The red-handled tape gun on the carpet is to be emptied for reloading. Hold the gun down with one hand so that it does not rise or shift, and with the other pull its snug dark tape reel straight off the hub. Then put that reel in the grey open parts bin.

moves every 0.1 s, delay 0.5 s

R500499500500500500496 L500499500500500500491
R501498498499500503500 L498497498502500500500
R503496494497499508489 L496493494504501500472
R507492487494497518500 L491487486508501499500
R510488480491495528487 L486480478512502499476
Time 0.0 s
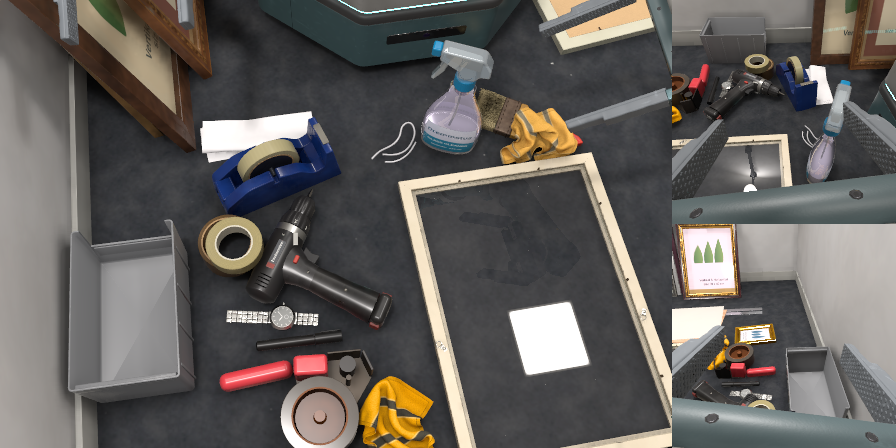C566 R436657375510533406401515494128e441612520 L567686382414551491482486597128e602612459

R513485473490494537500 L481475472515502497500
R515483469490494544487 L479471466515502496476
R517481466492493548500 L477470463513502493500
R518480466495493549486 L476469461510501492476
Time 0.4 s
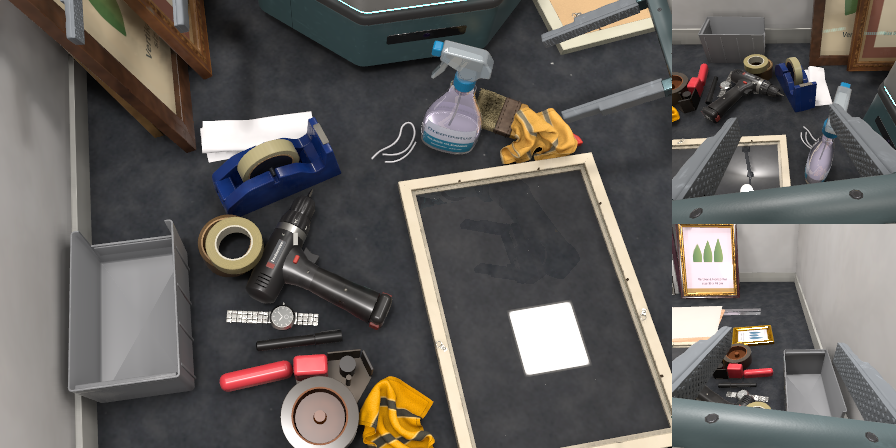C566 R437656374509531405400507493113e440612519 L566685381414551494482482597098e602610456

R518480465499493550500 L476470461507501491500
R517480466502493549486 L476470461504500490475
R517481465505493549500 L475470460501499489500
R516481465508492549486 L474470460498498488500
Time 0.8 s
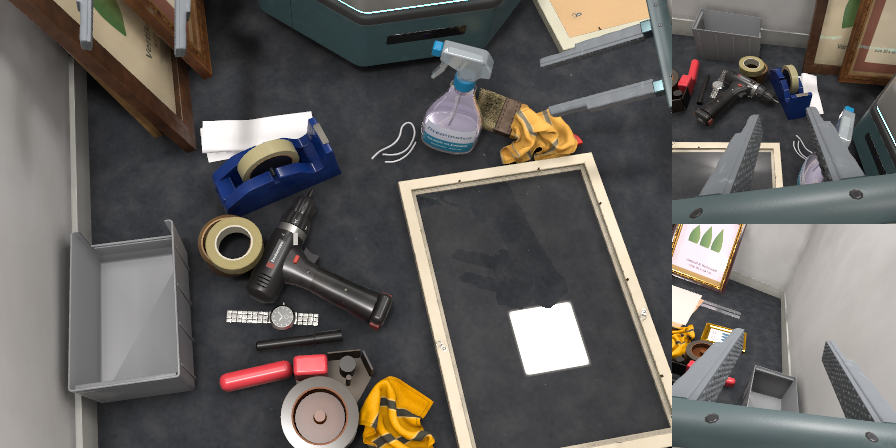C566 R442651364503522403409461488087e444615512 L560676370416554504483467593050e600602441

R516480465511492548500e535507459 L473471460495497487500
R516479465513491548491e526505456 L472471460493496487500
R516479465515489547500 L471472461491495488500
R515478465517487546500 L470471460489495488500
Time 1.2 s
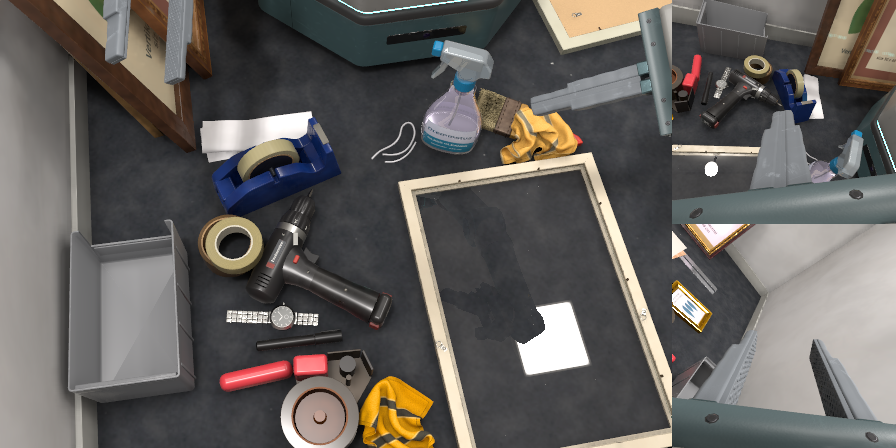C566 R448645352499522402446418482059e458620502 L552667357422562509480463591000e594593430

R515477465520486544500 L469470461487495488500
R515475464521484542500 L468470461485494489500
R515474464522481540500 L466470463484494489500
R515472464523478538500 L466470464483494490500
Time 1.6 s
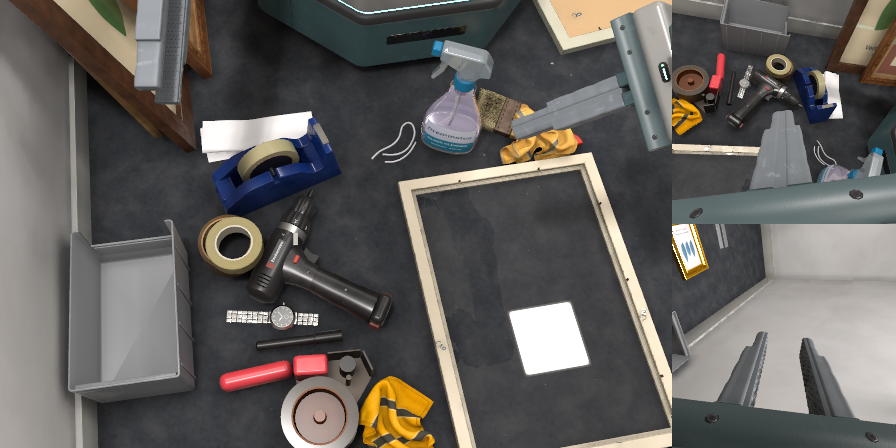C566 R454639341495532406499405468036e468622488 L543658343432574502472472592000e587590425

R515471465524474536500 L464469465483494491500
R515470465525471534500 L464468466482494492500
R515469465524467531500 L462468467482495493500e477494498
R515466466523464527500 L461467468481495493500e483492496
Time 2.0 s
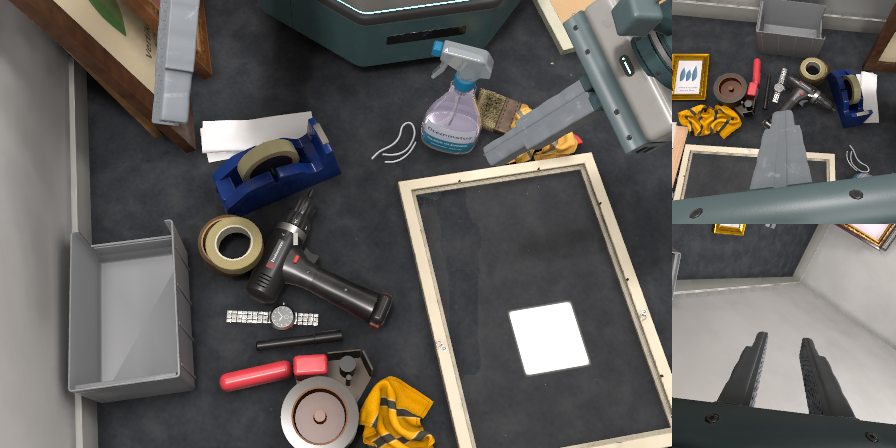C566 R459632328491549413550427453036e463621469 L533649330443581486463490593000e578589424

R515464466521461523500 L460467469481495494500e490490493
R515462466519458520500 L459467471481496495500e489488492
R514463469515458515500 L462469475483497496500e486488493
R512466474511461510500 L466472479485498497500e485488493
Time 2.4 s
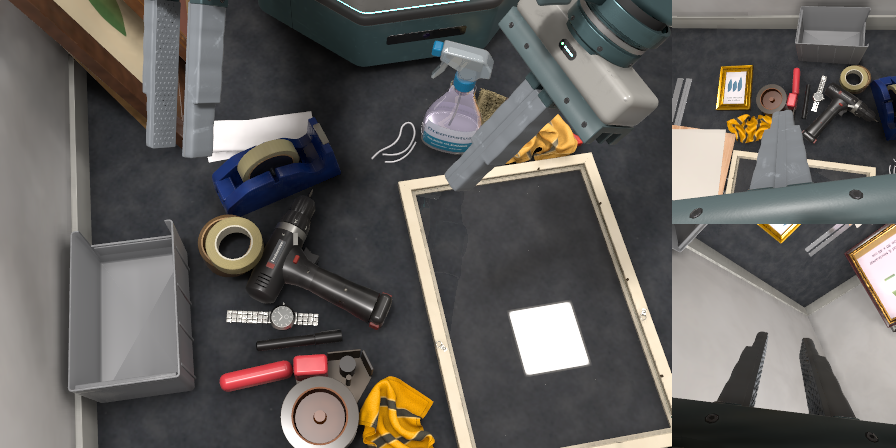C566 R465622316492567426586467461036e449613441 L521639318453582467458512590000e570587424

R510472480507468505500 L473478485488498498500e489489494
R508478486504477502500 L480484490491499499500e494491494
R505486492502485500500 L488489494e498493495
R503492496 Le499496497
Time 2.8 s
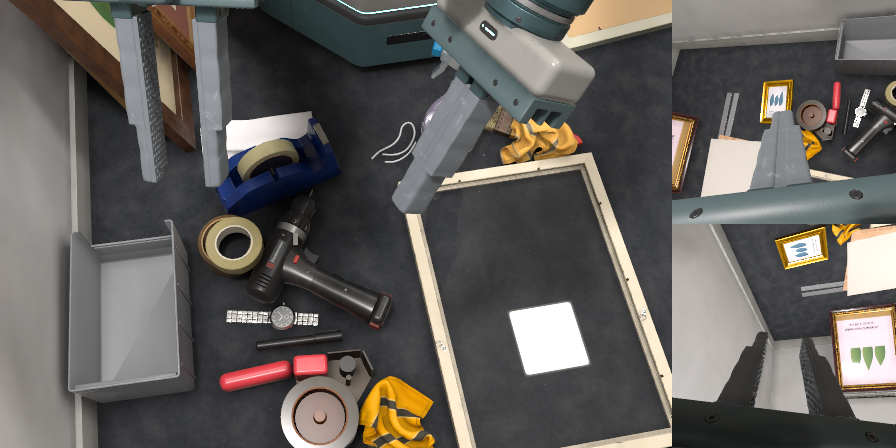C566 R469611305503580441600496500036e438595415 L508629308461577449455533583000e566584422

hold
hold
hold
hold
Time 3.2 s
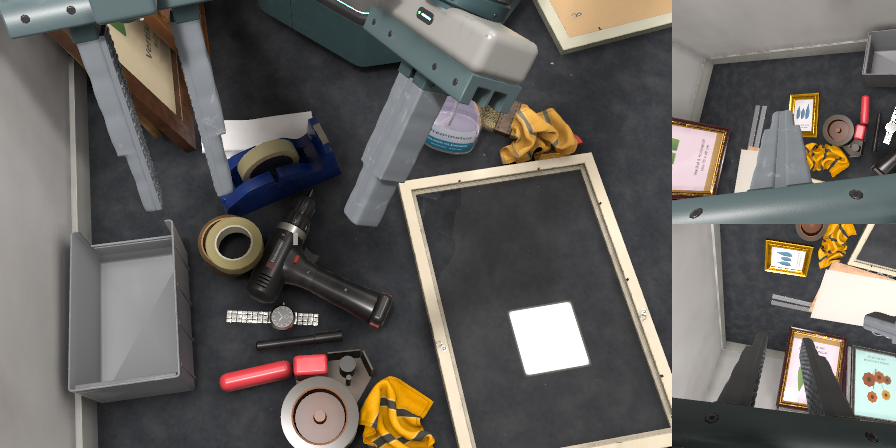C566 R472604299516585449595500530036e435584405 L500623303464571440455543578000e563581420

hold
R501498501
L502498502
R501497502
hold
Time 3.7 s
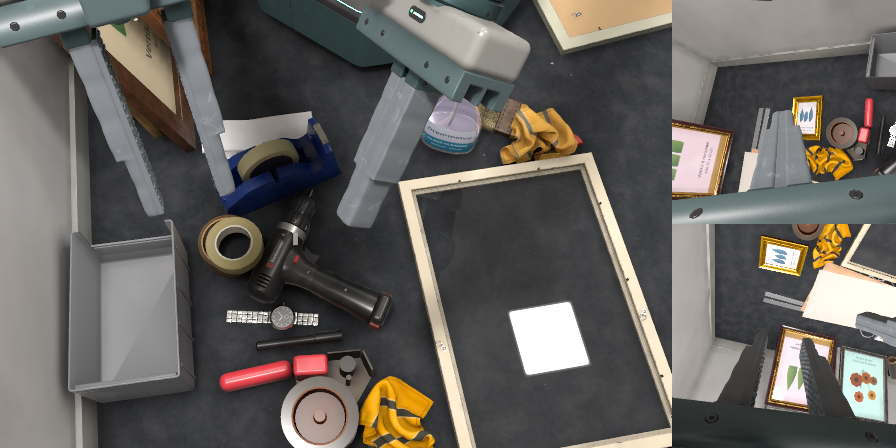C566 R472603299518585450595500533036e434583404 L500623303464571440455543578000e563581420

hold
L500498501
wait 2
Le504496496
Le512493492
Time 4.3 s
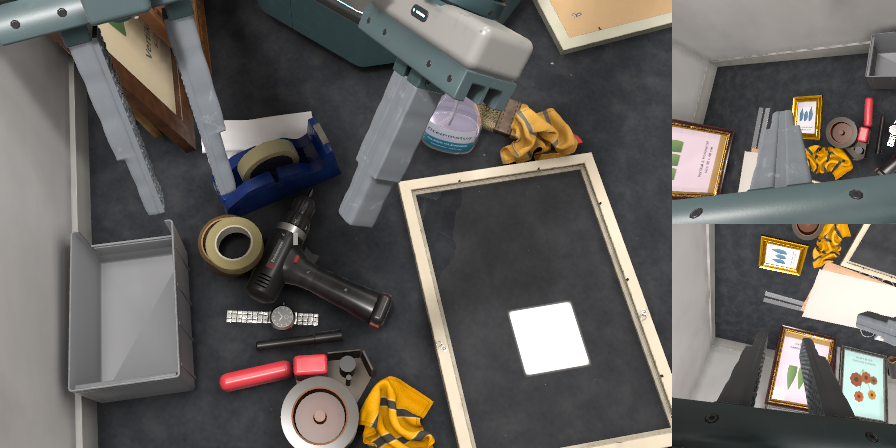C566 R472603299518585450595500532036e434583404 L500623303464571440455543578000e563581420

Le519490488
Le522487486
R501499501 Le522485485
Le521483484
Le520481484
Le518479484
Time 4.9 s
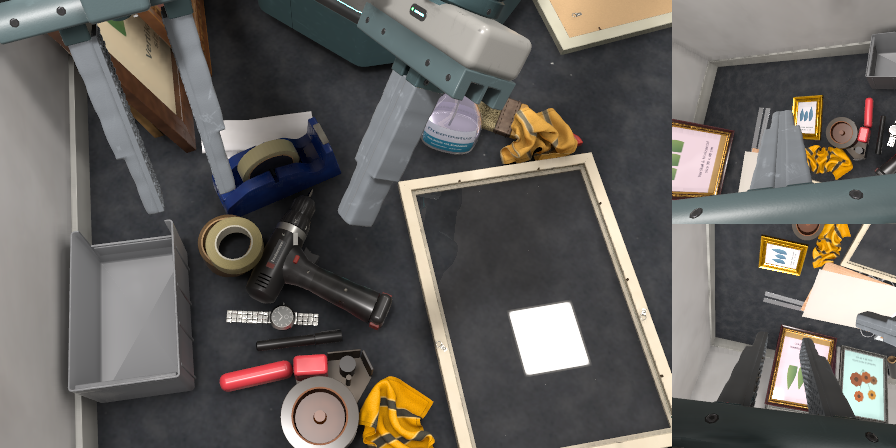C566 R472603299518585450595500532036e434583404 L500622303464571440455543578000e566580418

Le516478485
Le514477485
Le513477486
Le511475485
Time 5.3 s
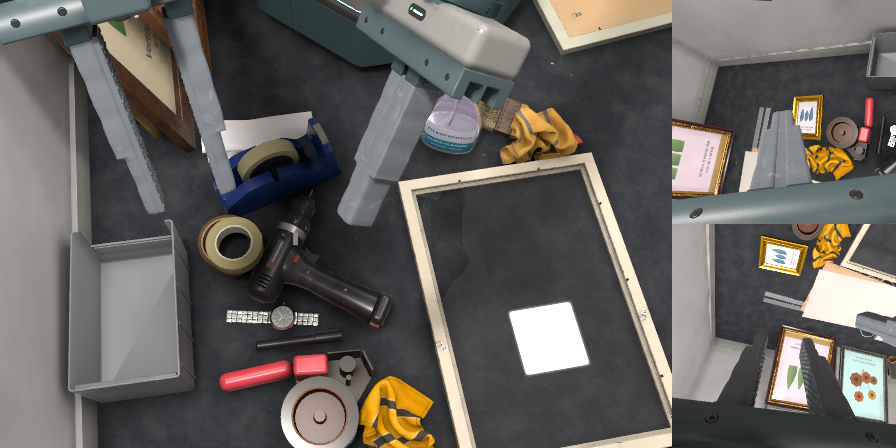C566 R472603299518585450595500532036e434583404 L500622303464571439455544578000e574575414

Le508477487
hold
L501499501500500500500
hold
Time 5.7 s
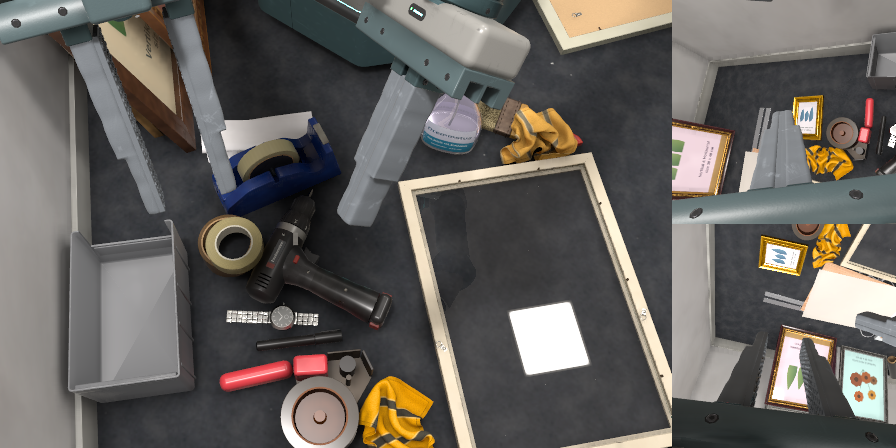C566 R472603299518585450595500532036e434583404 L500623303464571439455544578000e579568409

hold
hold
hold
R500502501e502502498 L501501501e498501499
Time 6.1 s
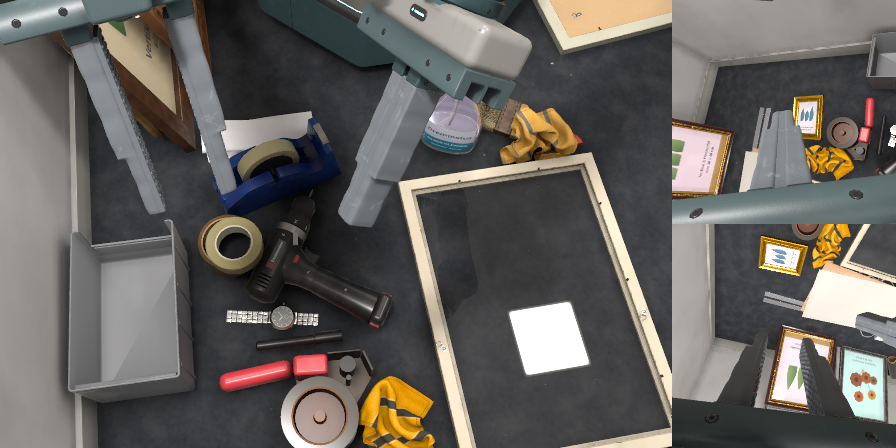C566 R472603299518585450595500532036e434583404 L500622303464571439455543578000e582563406

R500507501e502507498 L501507501e498506499
R501514501e502514498 L501513501e498514499
R501520500e502520498 L501520501e498521500
R501525500e502525499 L501525501e497526500
R500530501e502528500 L500531501e496529501
R500531501e501529500 L500531501e496530501
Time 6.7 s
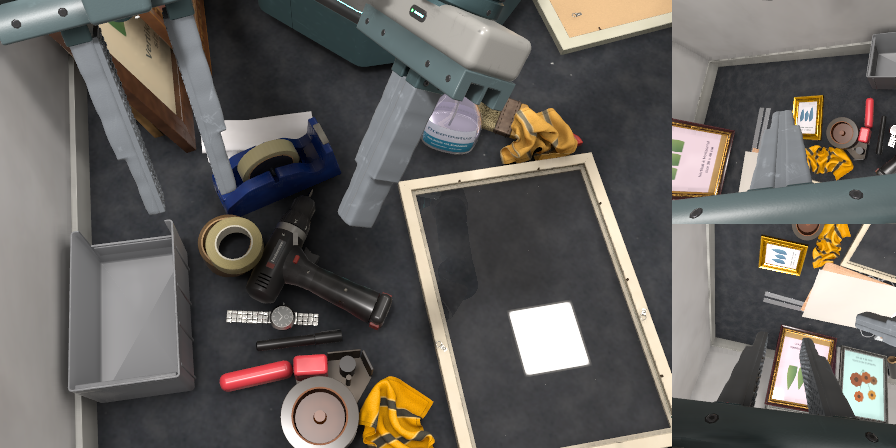C566 R472604299518585450595500532036e434584404 L500623303464571439455544578000e582563406

R500531501e501529500 L500530501e496530501
R501528501e501528499 L501528501e497529501
R501527501e502527499 L501527501e498528501
R501525501e502526499 L501525501e498527500
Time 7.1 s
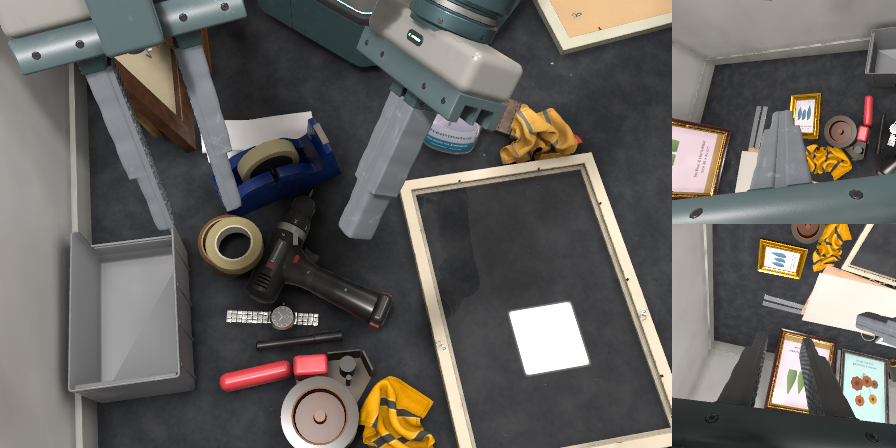C566 R472612299518585450595500532036e434592404 L500632303464571439455543578000e582571406

R501525501e501526499 L501526501e498527500
R500524501e501526498 L500525501e498527500
R500526501e501527498 L500526501e498528500
R500526500e501528499 L500526501e498528500
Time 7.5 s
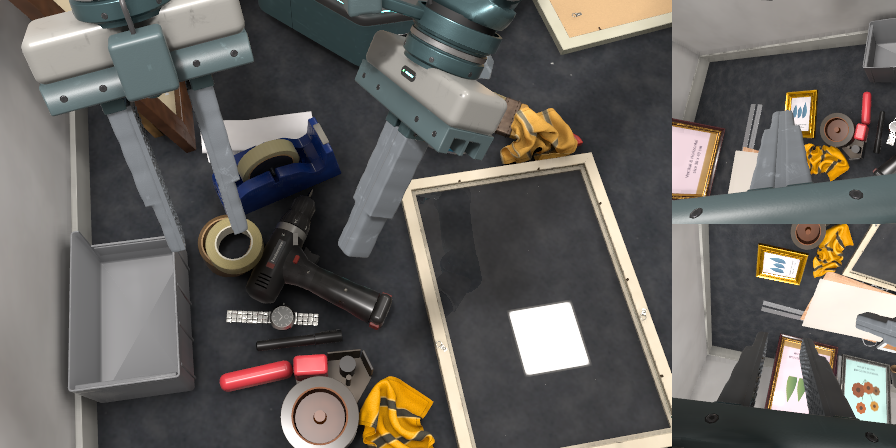C566 R472622299518585450595500532036e434602405 L500642303464571439455543578000e582581406

R500527501e501528499 L500527501e498529500
R501527501e501528499 L501527501e498529500
R501527501e501528499 L501527501e498529500
R501527501e502528499 L501527501e498529500
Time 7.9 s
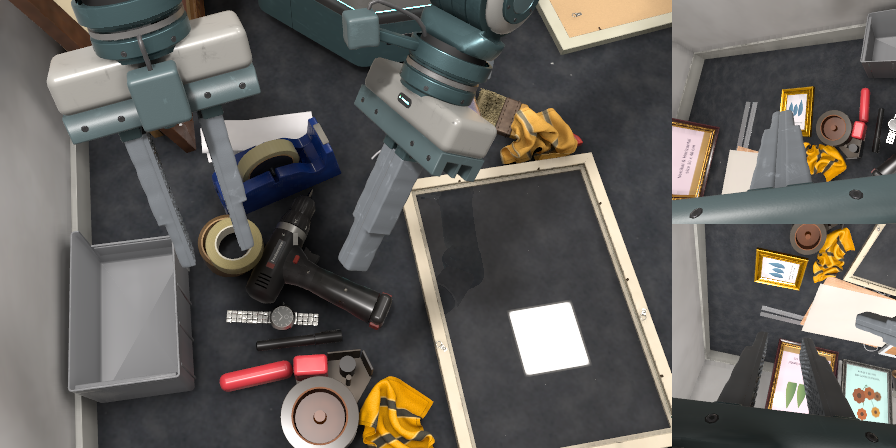C566 R472631299518585450595500532036e434610405 L500651303464571439455543578000e582590406

R500527500e502528499 L501527501e498529500
R500527500e502528499 L500527501e498528500
R500527501e501527499 L500527501e498528500
R501526501e501527499 L500526501e498528500
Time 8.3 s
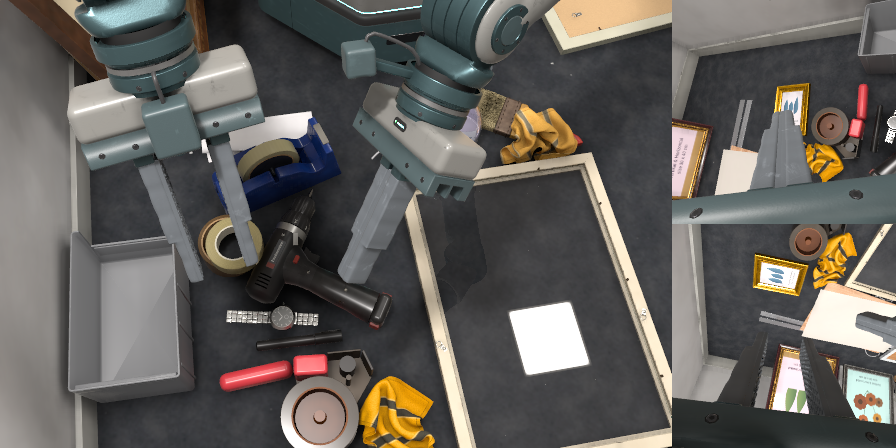C566 R472640299518585450595500532036e434620405 L500660303464571439455543578000e582599406

R501525501e501527499 L500525501e498528500
R500522501e501526498 L500522501e499526499
R500517500e501522497 L501517501e500522499
R500511500e501515497 L501511500e500515499
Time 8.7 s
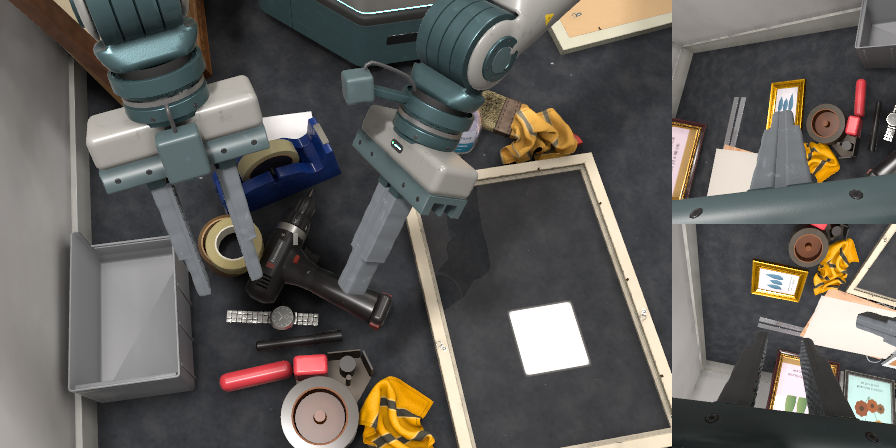C566 R472650299518585450595500532036e435629405 L500670303464571439455543578000e582608406

hold
hold
L500499501
hold
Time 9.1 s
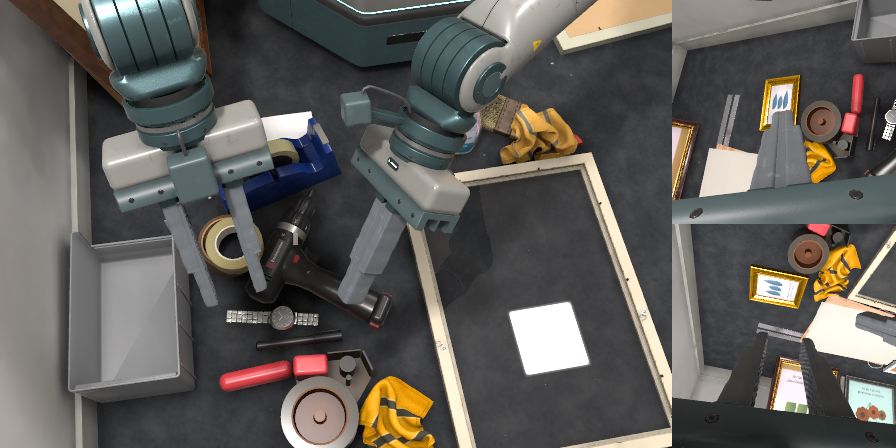C566 R472658299518585450595500532036e434638404 L500678303464571439455543578000e582617406

hold
L500500501
R500502501e501503499 L500503501e498504500
R500508501e501509499 L500508501e498510500
R500514501e501515499 L500514501e498516500
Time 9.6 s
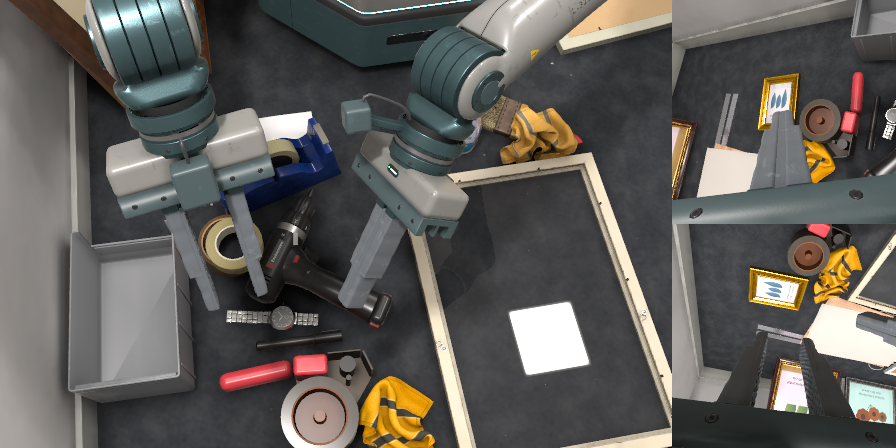C566 R472659299518585450595500532036e434640404 L500679303464571439455544578000e582619406

R501521501e501521499 L501520501e498522500
R501526501e501525500 L501526501e497526501
R501530501e501528501 L501530500e496529502
R500530500e501528501 L500530500e496529501
R500528500e501528500 L500528500e497529501
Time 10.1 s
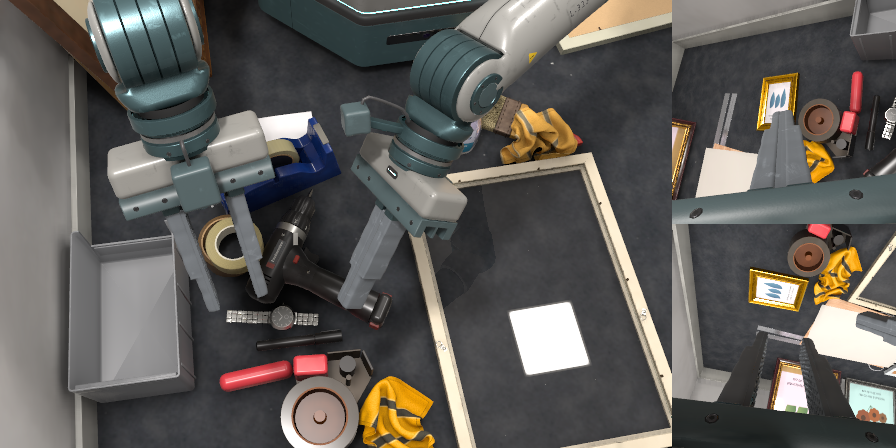C566 R472662299518585450595500532036e434642404 L500682303464571439455543578000e582621406

R500526500e501528499 L500527501e498528500
R500527501e501528500 L500528501e498529501
R501526501e501527499 L500527501e498528500
R501527501e501527500 L501527501e498528501
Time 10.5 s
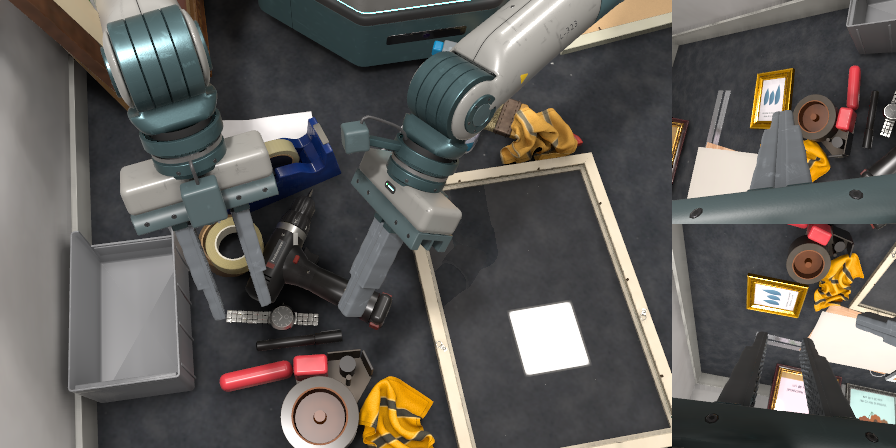C566 R472671299518585450595500532036e434651405 L500691303464571439455543578000e582630406

R500525500e501526499 L501525501e498527500
R500525500e501526499 L501524500e499527500
R500525500e501527499 L500525500e498527500
R500526501e501528499 L500526500e498528500
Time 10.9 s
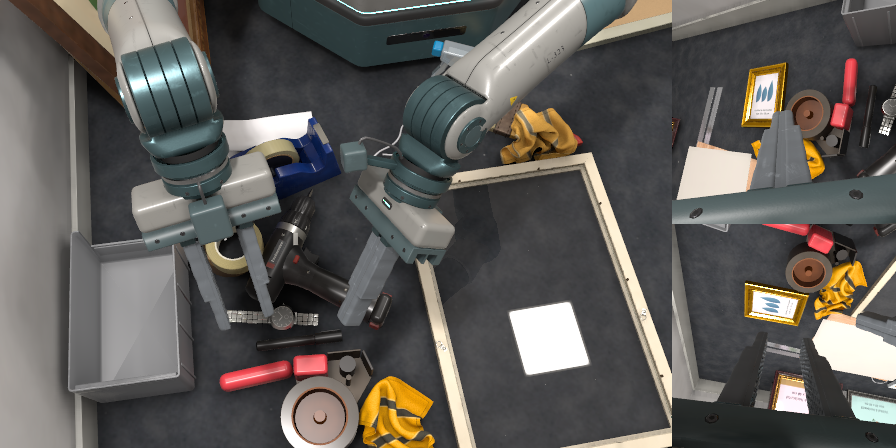C566 R472681299518585450595500532036e434660405 L500701303464571439455543578000e581639406

R500527501e501528499 L500527501e498529500
R500527501e501528499 L500526501e499529500
R501526500e501528499 L500526501e499529500
R500526500e501528499 L500526500e499529500
